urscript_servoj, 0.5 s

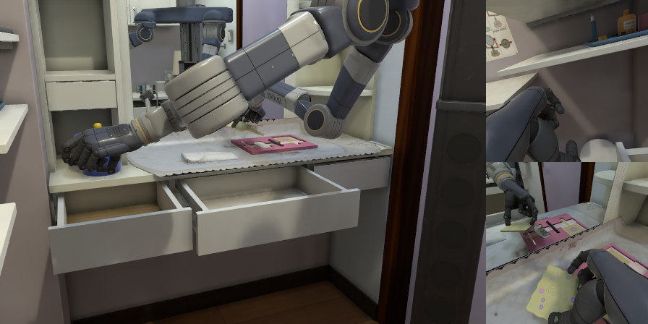R joints -2 33 26 73 -40 -60 84, 622 -434 857, 58 -2 -81, -3 -100 0, 46, tips 15 4 125, 16 86 119, 6 45 63, -10 43 56, -22 42 51. L joints 58 65 -108 94 -4 -81 131, 582 351 887, 57 13 -81, -36 -85 -39, 30, tips 16 -16 107, 16 -77 108, 6 -44 74, -10 -40 66, -21 -39 60. Torso joints 572. Base. Camera -103 959 1143, 44 -86 -27, -89 -46 0
servoj([-0.0329, 0.5782, 0.4570, 1.2758, -0.7045, -1.0522, 1.4738]) # right
rq_move(133) # right
set_thumb([0.015, 0.004, 0.125]) # right
set_index([0.016, 0.086, 0.119]) # right
set_middle([0.006, 0.045, 0.063]) # right
set_ring([-0.010, 0.043, 0.056]) # right
set_little([-0.022, 0.042, 0.051]) # right
servoj([1.0066, 1.1318, -1.8824, 1.6432, -0.0745, -1.4111, 2.2781]) # left
rq_move(176) # left
set_thumb([0.016, -0.016, 0.107]) # left
set_index([0.016, -0.077, 0.108]) # left
set_middle([0.006, -0.044, 0.074]) # left
set_ring([-0.010, -0.040, 0.066]) # left
set_little([-0.021, -0.039, 0.060]) # left
set_torso([0.572])
set_base([0.000, 0.000, 0.0000])

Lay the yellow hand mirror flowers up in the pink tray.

servoj([0.1394, 0.7525, 0.5025, 1.0409, -0.9270, -1.1197, 1.6874]) # right
rq_move(172) # right
set_thumb([0.019, 0.048, 0.116]) # right
set_index([0.019, 0.050, 0.108]) # right
set_middle([0.006, 0.045, 0.062]) # right
set_ring([-0.011, 0.043, 0.057]) # right
set_little([-0.021, 0.041, 0.052]) # right
servoj([1.0074, 1.1318, -1.8828, 1.6446, -0.0748, -1.4119, 2.2782]) # left
rq_move(175) # left
set_thumb([0.016, -0.017, 0.107]) # left
set_index([0.016, -0.078, 0.108]) # left
set_middle([0.006, -0.043, 0.074]) # left
set_ring([-0.010, -0.040, 0.065]) # left
set_base([0.000, 0.000, 0.0003])
